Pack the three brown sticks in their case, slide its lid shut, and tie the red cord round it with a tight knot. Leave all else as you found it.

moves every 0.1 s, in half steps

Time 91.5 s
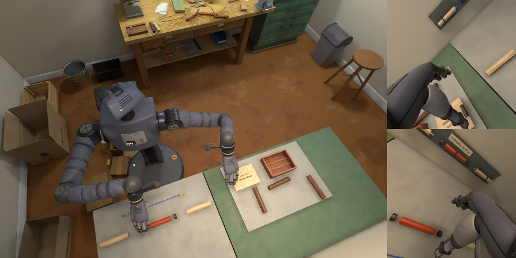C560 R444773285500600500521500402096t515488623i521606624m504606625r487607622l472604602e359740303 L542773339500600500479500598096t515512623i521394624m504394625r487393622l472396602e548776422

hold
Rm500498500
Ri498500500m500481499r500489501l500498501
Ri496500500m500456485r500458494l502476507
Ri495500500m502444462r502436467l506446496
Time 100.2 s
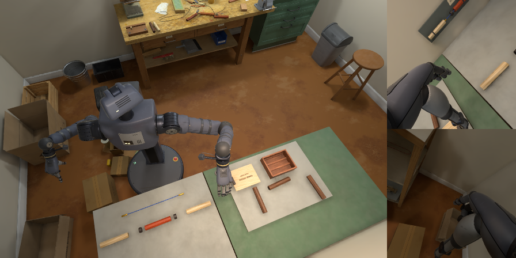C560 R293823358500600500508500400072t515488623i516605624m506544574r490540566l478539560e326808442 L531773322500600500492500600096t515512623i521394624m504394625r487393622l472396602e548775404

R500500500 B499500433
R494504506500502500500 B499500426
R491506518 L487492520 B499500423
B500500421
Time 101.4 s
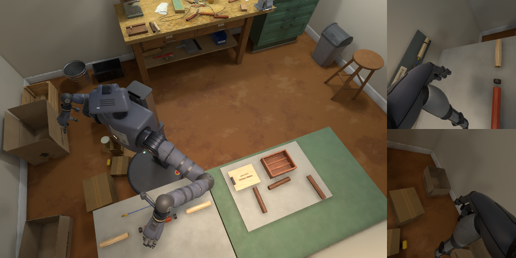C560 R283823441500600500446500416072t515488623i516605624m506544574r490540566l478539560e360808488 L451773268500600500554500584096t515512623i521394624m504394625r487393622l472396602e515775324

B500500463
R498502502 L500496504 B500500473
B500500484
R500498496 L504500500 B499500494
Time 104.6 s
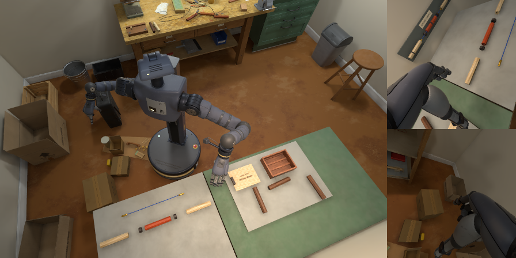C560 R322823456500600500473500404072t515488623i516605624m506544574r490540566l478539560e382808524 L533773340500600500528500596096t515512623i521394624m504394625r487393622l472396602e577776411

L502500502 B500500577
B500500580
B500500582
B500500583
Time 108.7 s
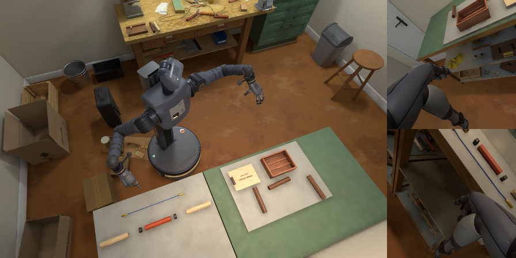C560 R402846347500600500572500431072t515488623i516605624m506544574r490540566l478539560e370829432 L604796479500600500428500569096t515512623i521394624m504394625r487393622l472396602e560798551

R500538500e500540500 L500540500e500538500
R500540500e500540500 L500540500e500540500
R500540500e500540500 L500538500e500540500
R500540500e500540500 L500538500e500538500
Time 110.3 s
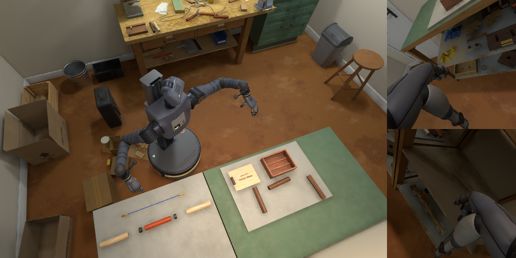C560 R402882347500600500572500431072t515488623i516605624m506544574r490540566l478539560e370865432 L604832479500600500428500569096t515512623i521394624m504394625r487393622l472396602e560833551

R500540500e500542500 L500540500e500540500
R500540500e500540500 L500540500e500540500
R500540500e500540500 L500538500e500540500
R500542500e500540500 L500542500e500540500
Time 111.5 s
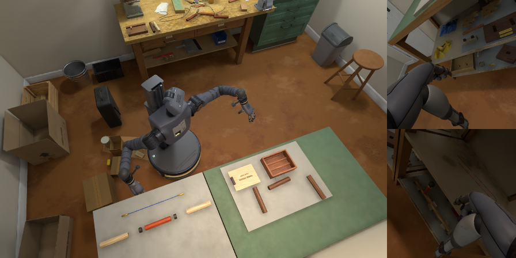C560 R402903347500600500573500431072t515488623i516605624m506544574r490540566l478539560e370889431 L604853479500600500428500569096t515512623i521394624m504394625r487393622l472396602e561856551

hold
hold
R497534478502506502500t500508501i499492501
R500562456504512504500t500512501i499489501
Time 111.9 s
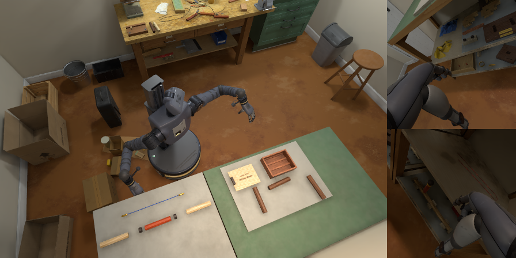C560 R401906345499600500571501430070t515489623i515604624m506544574r490540566l478539560e370890431 L604853479500600500428500569096t515512623i521394624m504394625r487393622l472396602e561856551

R534552447502512502500t500512501i500488501
R570526445496512498500t500510498i500487492
R588508447492512496500t500511492i500487487e536536447 L500502500
R592502449492510494500t500513484i501487483e542536444
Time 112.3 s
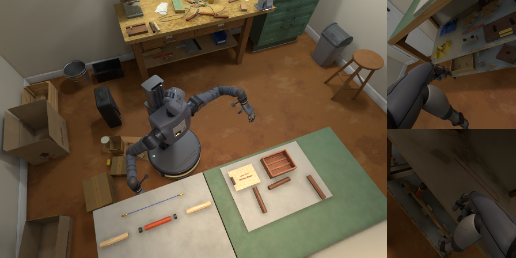C560 R416913332500600499564499423041t515508620i515582616m506544574r490540566l478539560e375896420 L604853479500600500428500569096t515512623i521394624m504394625r487393622l472396602e561856551

R594500451492510494500t500511485i501490489
R594500451492510494500t501511489i502490495
R592498451492510494500t501512495i501490499
R592498453492510494500
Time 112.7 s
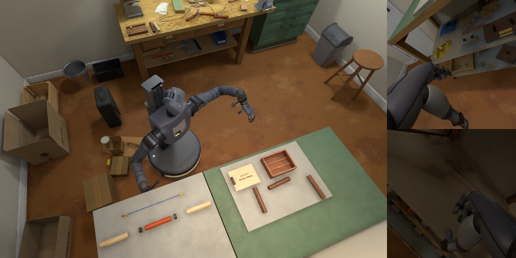C560 R434913322504600494558493419023t516520607i517571608m506544574r490540566l478539560e385902407 L604853479500600500428500569096t515512623i521394624m504394625r487393622l472396602e561856551

R592498453492510494500t501509500i500495500e564526450
R594500453492510494500t500502500i500498499e572524453
R594500453492510492500t500502499i501492497m500500498r500501498l501501498e572520455
R587498457492508494500t500499500i500497500m500500501r500501500l501500500e567516460
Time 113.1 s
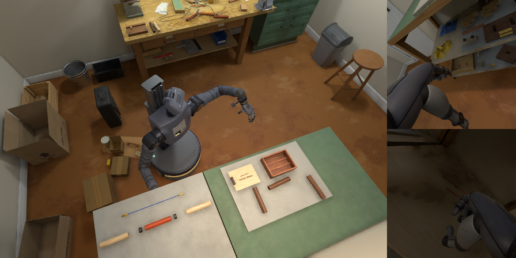C560 R457913310508599487551485415012t517527606i518564606m506544573r490540565l479539559e400907396 L604853479500600500428500569096t515512623i521394624m504394625r487393622l472396602e561856551

R553498474494504496500t501502500i500499501m500500501
R518500491t501504499i501497500m500500501r501500500l500500501
Rt501511496i502490495m500500497r500500497l500500498
Rt500501500i500501500m500500501r500499500l500501500
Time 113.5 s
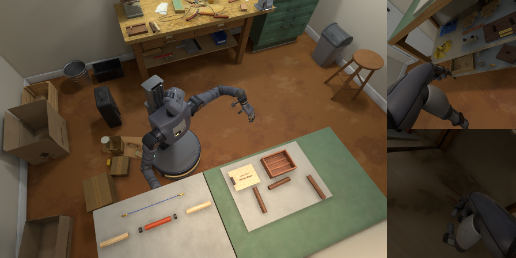C560 R462913308509598485550483415003t518533604i519558605m506544572r490540564l479539559e405908392 L604853479500600500428500569096t515512623i521394624m504394625r487393622l472396602e561856551

R500500500m500500501r500500501l500500501
Rl500500501
R507506478502500502500
R524516437508498506500
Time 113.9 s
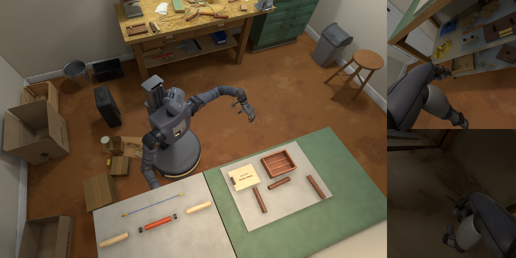C560 R463914304508599486550484415010t517530606i518565608m506544574r490540566l479539560e406908391 L604853479500600500428500569096t515512623i521394624m504394625r487393622l472396602e561856551

R537524409512494508500
R539526401512494508500
R537524401512494508500
R539524401512494508500
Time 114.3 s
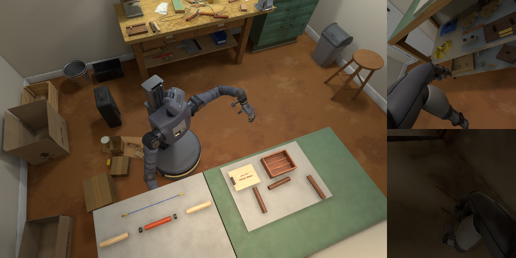C560 R471919283502600497555496416010t517530606i518565608m506544574r490540566l479539560e416900371 L604853479500600500428500569096t515512623i521394624m504394625r487393622l472396602e561856551

R529518423508496506500
R515508463
R504502492500500500500
hold
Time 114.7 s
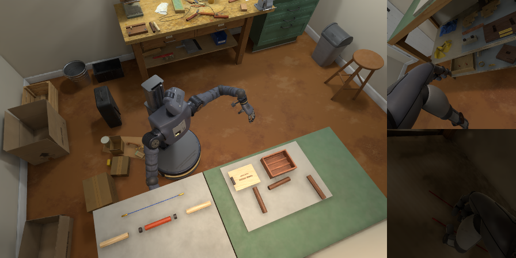C560 R474921276500600500556500417010t517530606i518565608m506544574r490540566l479539560e422895362 L604853479500600500428500569096t515512623i521394624m504394625r487393622l472396602e561856551

hold
R498518504
R494534508
R496534506
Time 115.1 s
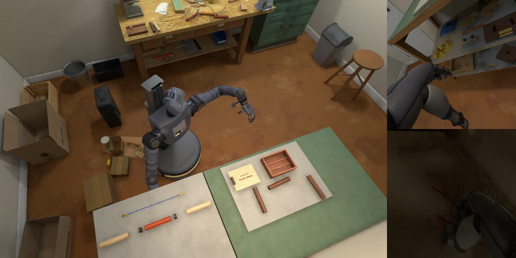C560 R473926277500600500556500417010t517530606i518565607m506544574r490540566l479539560e422896363 L604853479500600500428500569096t515512623i521394624m504394625r487393622l472396602e561856551

R498524502
R500518502
Rt500504501i500497501
hold
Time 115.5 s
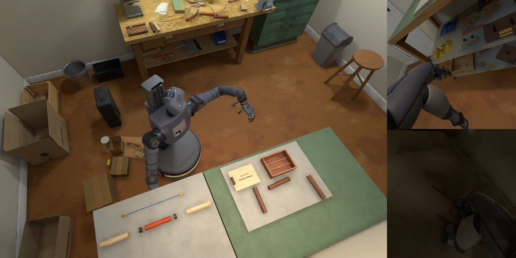C560 R474926277501600499556499417008t517531606i518564607m506544574r490540566l479539560e421896364 L604853479500600500428500569096t515512623i521394624m504394625r487393622l472396602e561856551

Ri500496501
Rt500503501i500496501
Ri500496501
Ri500496501
Rt500502501i500496501
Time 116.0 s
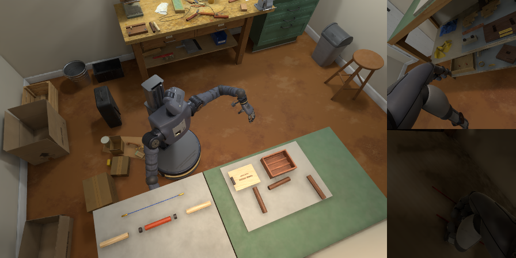C560 R474926277501600499556498417002t517534606i518559607m506543574r490540566l479539560e422896364 L604853479500600500428500569096t515512623i521394624m504394625r487393622l472396602e561856551

Rt500502501i500496501
Rt500503501i500496501
Rt500503500i500496501
Ri500496501
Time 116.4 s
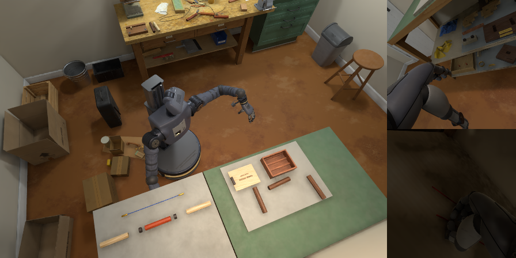C560 R474926277501600499556498417000t517537606i519556607m506543574r490540566l479539560e422896364 L604853479500600500428500569096t515512623i521394624m504394625r487393622l472396602e561856551

Rt500502500i500496500
Rt500502500i500496500
Rt500503501i500496501
Rt500503501
Rt500503501i500497501
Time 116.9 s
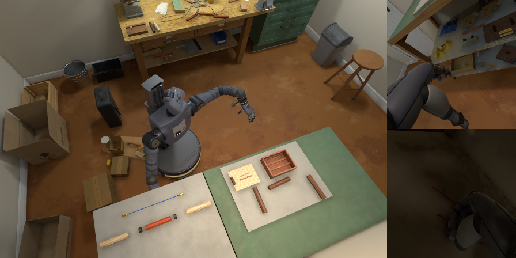C560 R474926277501600499556498417000t517540606i519553607m506543574r490540566l479539560e422896364 L604853479500600500428500569096t515512623i521394624m504394625r487393622l472396602e561856551

Rt500504500i500496500
hold
Rt501503498i501497499
Rt502511493i502490494m500500498r500500497l500500498
Rt504518487i504484488m500500497l501500497
Rt504520486i504482487m500500497
Rt503520486m500500497r500500497l501501497
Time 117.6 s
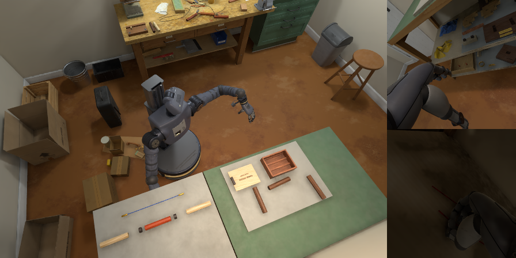C560 R474926277501600499556499417000t517541606i519552607m506544571r490540563l479539557e421896364 L604853479500600500428500569096t515512623i521394624m504394625r487393622l472396602e561856551

Rm500500497
Rm500500497r500500497l500500498
Rm500500497r500500497l500500498
Rm500500497l500500498
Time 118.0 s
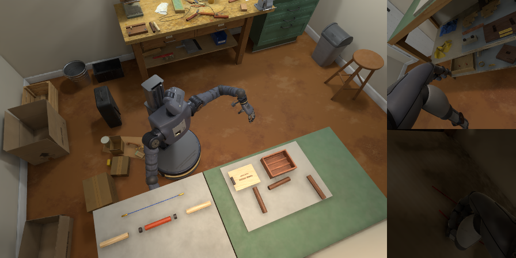C560 R474926277501600499556499417000t517541606i519552607m506544568r491540560l479540554e421896364 L604853479500600500428500569096t515512623i521394624m504394625r487393622l472396602e561856551

Rm500500497r499501497l500501498
Rm500500497l500501498
Rm500500497
Rm500501498r500501498
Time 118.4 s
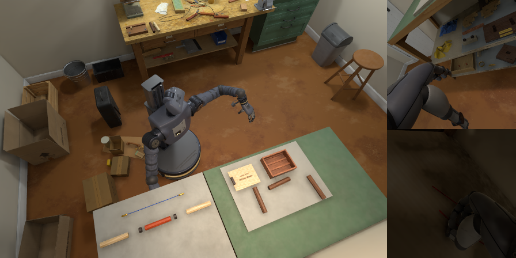C560 R474926277501600499556499417000t517541606i519552607m506544565r490541558l479541552e421896364 L604853479500600500428500569096t515512623i521394624m504394625r487393622l472396602e561856551

Rl500501499
Rm500501499r500501499
Rr500502499
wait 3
R493486518
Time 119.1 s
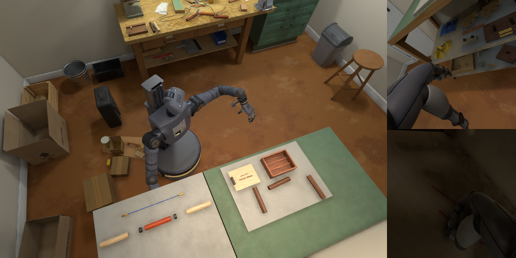C560 R473926277501600499556499417000t517541606i519552607m506545563r490543556l478542551e421896364 L604853479500600500428500569096t515512623i521394624m504394625r487393622l472396602e561856551

R483456535
R464444545500498500500
R446458556502496502500e453512530
R430478559502496502500
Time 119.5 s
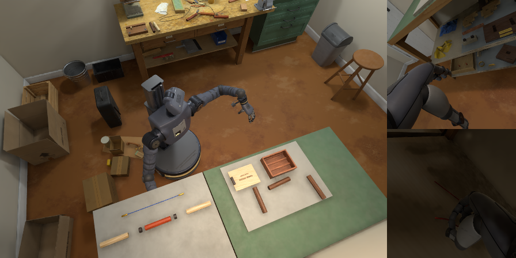C560 R464917288500600500557500418000t517541607i519551607m506545563r490543556l478542551e414898368 L604853479500600500428500569096t515512623i521394624m504394625r487393622l472396602e561856551

R424490561502494500500
R420494563502494502500
R420496565502494502500
R420496565
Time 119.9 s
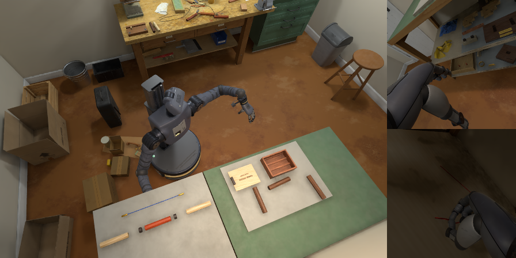C560 R447915302499600500560501420000t517541607i519551607m506545563r490543556l478542551e399901380 L604853479500600500428500569096t515512623i521394624m504394625r487393622l472396602e561856551

R422496563504494500500
R420496563504494502500e452502564
R420496563502494502500e458500568
R420496563502494502500i504482487e458498570
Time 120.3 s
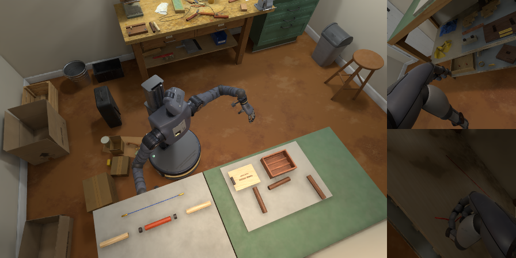C560 R430914315499600501563502423000t517541607i519551607m506545563r490543556l478542551e388902395 L604853479500600500428500569096t515512623i521394624m504394625r487393622l472396602e561856551

R420496563502494502500
R422496563502496502500t503521485
R422496563502496502500i504482486
R422496563504494502500
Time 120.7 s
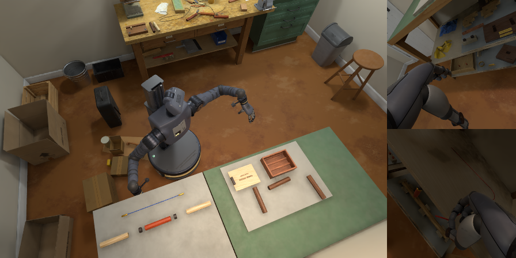C560 R413913329497600502566503425000t517541607i519551608m506545563r490543556l478542551e380900411 L604853479500600500428500569096t515512623i521394624m504394625r487393622l472396602e561856551

R420498563504494502500
R422496563502494500500
R428496559502496500500e490484564
R455498536502498502500
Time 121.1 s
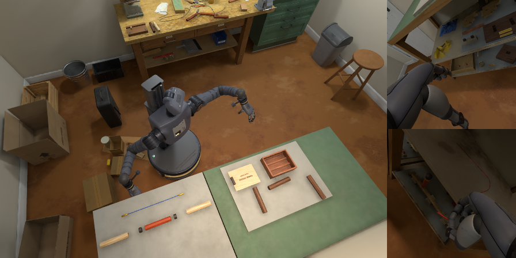C560 R398912341497600503569504427000t517541607i519551608m506545563r490543556l478542551e376896426 L604853479500600500428500569096t515512623i521394624m504394625r487393622l472396602e561856551

hold
R498502500
hold
hold
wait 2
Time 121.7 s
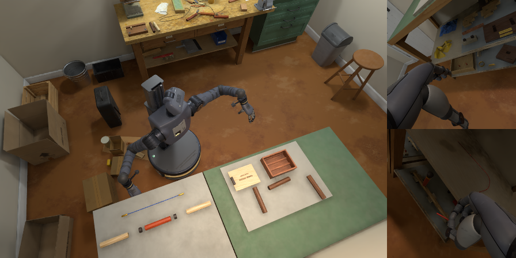C560 R396913343496600504569505428000t517541607i519551608m506545563r490543556l478542551e376895428 L604853479500600500428500569096t515512623i521394624m504394625r487393622l472396602e561856551

R500496500 L500498500
R500492500e500494500 L500492500e500492500
R500486500e502486500 L500484500e500484500
R500480500e502478500 L500478500e500478500
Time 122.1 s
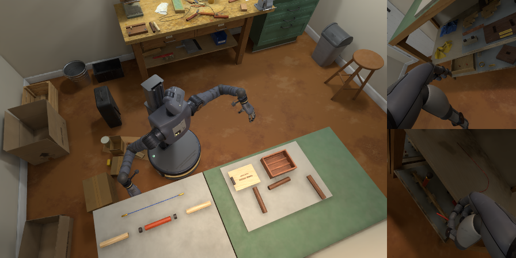C560 R396910343496600504569505428000t517541607i519551608m506545563r490543556l478542551e376894427 L604851479500600500428500569096t515512623i521394624m504394625r487393622l472396602e561854551

R500474500e500472502 L500474500e500474500
R500466500e500466500 L500468500e500468500
R500460500e500462500 L500460500e500462500
R500456498e500458498 L500454500e502456500
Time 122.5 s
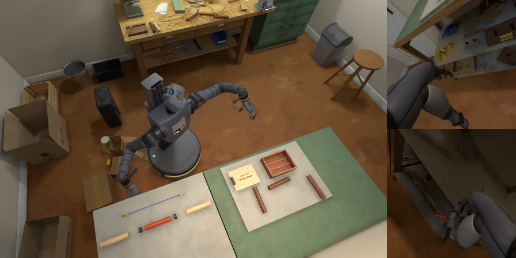C560 R396902343496600504569505428000t517541607i519551608m506545563r490543556l478542551e376887427 L604843479500600500428500569096t515512623i521394624m504394625r487393622l472396602e561847551

R500450500t504522484e498456498 L500450500e502450500
R500450500e498456498 L500452500e502450502
R500454500e498456500 L500454500e500454500
R500456500e498456500 L500456500e500456500
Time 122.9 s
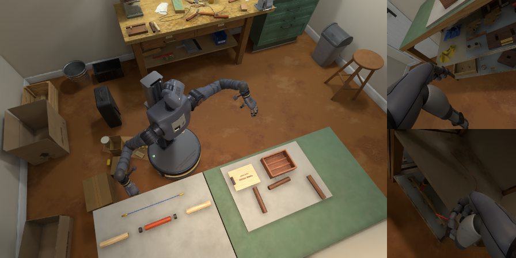C560 R396891343496600504569505428000t517541607i519551608m506545563r490543556l478542551e375877427 L604832479500600500428500569096t515512623i521394624m504394625r487393622l472396602e562837551

R500458500e500458500 L500458500e500458500
R500460500e500460502 L500460500e500460500
R500458500e500460500 L500458500e500460500
R500460500i504481485e502460502 L500460500e500462500
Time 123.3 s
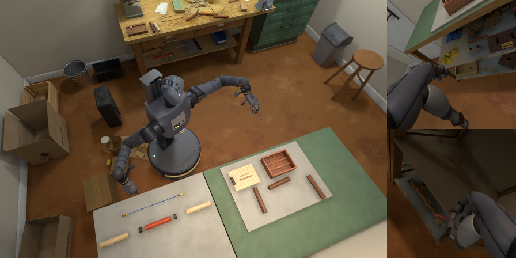C560 R396882343496600504569505428000t517541608i519551608m506545563r490543556l478542551e375868427 L604823479500600500428500569096t515512623i521394624m504394625r487393622l472396602e562827551

R500460500e502458502 L498460500e500460500
R500458500e500458502 L498458500e500458500
R500458500e500458502 L500458500e500458500
R500458500e500458500 L500458500e500456500
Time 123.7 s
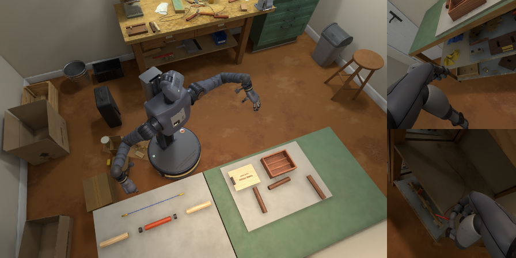C560 R396873343496600504569505428000t517541608i519551608m506545563r490543556l478542551e375858427 L604814479500600500428500569096t515512623i521394624m504394625r487393622l472396602e562818551

R500460500e500458502 L500460500e500458500
R500456500e500458500 L500456500e500456500
R500458500e500458500 L500456500e500458500
R500460500e500458502 L500458500e500460500
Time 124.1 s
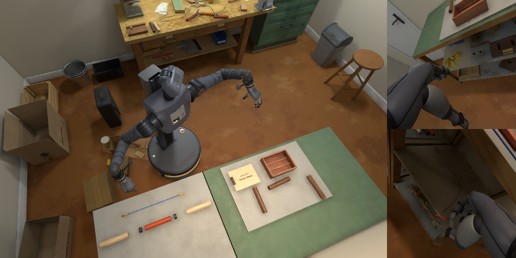C560 R396864343496600504569505428000t517541608i519551608m506545563r490543556l478542551e375849427 L604805479500600500428500569096t515512623i521394624m504394625r487393622l472396602e562809551

R500458500e500458500 L500458500e500458500
R500456500e500458500 L500458500e500458500
R500456500e500458500 L500456500e500456500
R500458500e500458502 L500458500e500458500
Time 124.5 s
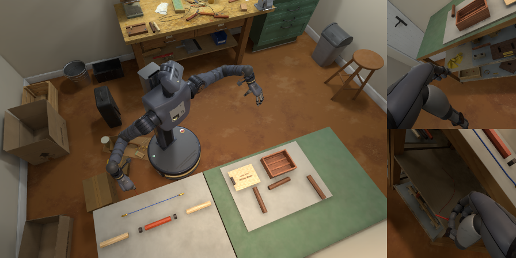C560 R396854343496600504569505428000t517541608i519551608m506545563r490543556l478542551e375840427 L604795479500600500428500569096t515512623i521394624m504394625r487393622l472396602e562800551

R500456500e500458500 L500456500e500458500
R500460500e500458502 L500460500e500460500
R500458500e500458500 L500458500e500458500
R500460500e500458502 L500460500e500460500
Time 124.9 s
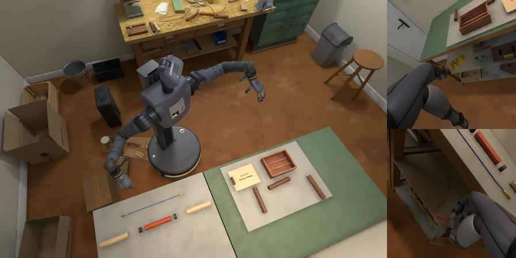C560 R396846343496600504569506428000t517541608i519551608m506545563r490543556l478542551e375831427 L604787479500600500428500569096t515512623i521394624m504394625r487393622l472396602e562790551

R500458500e500458500 L500458500e500458500
R500458500e500460500 L500458500e500458500
R500458500e500460500 L500458500e500458500
R500460500e500460500 L500460500e500460500
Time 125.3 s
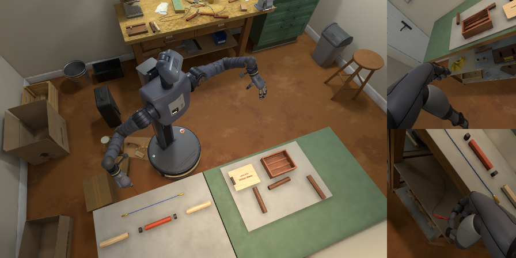C560 R396836343496600504569505428000t517541608i519551608m506545563r490543556l478542551e375822427 L604777479500600500428500569096t515512623i521394624m504394625r487393622l472396602e562781551

R500460500e500460502 L500460500e500460500
R500460500e500460500 L500460500e500460500
R500462500e502460502 L500462500e500462500
R500460500e500458500 L500460500e500460500
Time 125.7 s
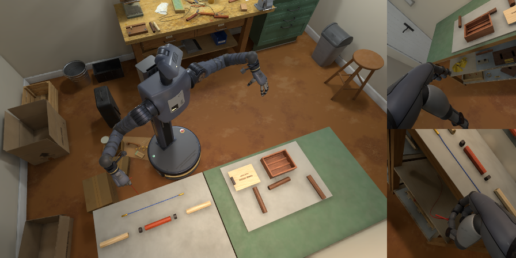C560 R396829343496600504569505428000t517541608i519551608m506545563r490543556l478542551e375813427 L604769479500600500428500569096t515512623i521394624m504394625r487393622l472396602e562773551

R500458500e500458500 L500458500e500458500
R500458500e500458500 L500458500e500458500
R500458500e500458500 L500458500e500458500
R500460500e502460502 L498460500e500460500
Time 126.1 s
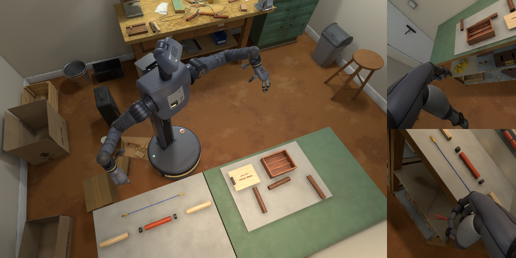C560 R396818343496600504569505428000t517541608i519551608m506545563r490543556l478542551e375803427 L604759479500600500428500569096t515512623i521394624m504394625r487393622l472396602e562763551

R500466500e504460504 L498466500e498466500
R500474500e504466504 L500474500e496472500
R500480500e502476502 L500480500e498478500
R500486500e500486500 L500486500e500486500
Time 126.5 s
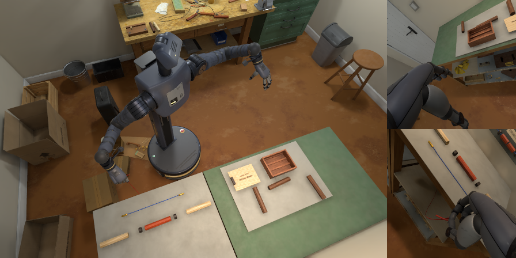C560 R396813343496600504569505428000t517541607i519551608m506545563r490543556l478542551e376796428 L603754479500600500428500569096t515512623i521394624m504394625r487393622l472396602e561757551

R500492498e500492500 L500492500e502492500
Le500498500
hold
L500498500
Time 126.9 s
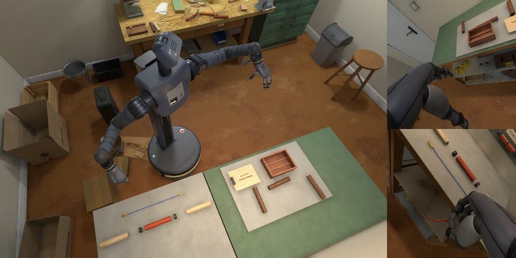C560 R396813343496600504569505428000t517541607i519551608m506545563r490543556l478542551e376795427 L603753479500600500428500569096t515512623i521394624m504394625r487393622l472396602e561756551

hold
hold
hold
R542484493496496496500 L487512472496514498500
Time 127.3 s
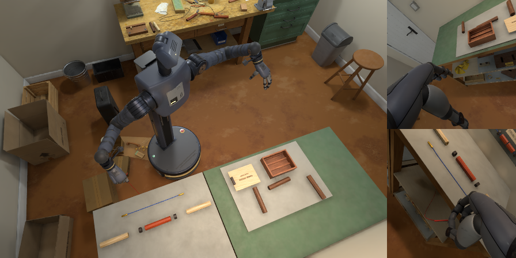C560 R397812342496600504569505428000t517541607i519551608m506545563r490543556l478542551e376795427 L603753478500600500429500570096t515512623i521394624m504394625r487393622l472396602e561756551

R584468485494492492500 L476526447492530496500
R599462480494490490500 L472534435490534496500
R599464480494490490500 L472534435490534496500
R597464481494492490500 L470534437490534496500
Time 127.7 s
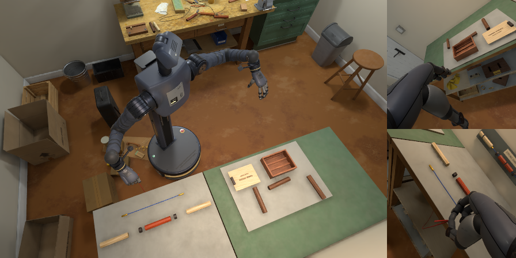C560 R419804338503600498574497433000t517541607i519551608m506545563r490543556l478542551e378798418 L597761464502600493449507586096t515512623i521394624m504394625r487393622l472396602e561760550

R597464483494492488500 L470532439490536498500
R597462483494490488500e528516437 L470532437490536496500
R599462480494490490500e530516433 L472534437490534496500
R599464480494492490500e532510431 L472534437490534496500
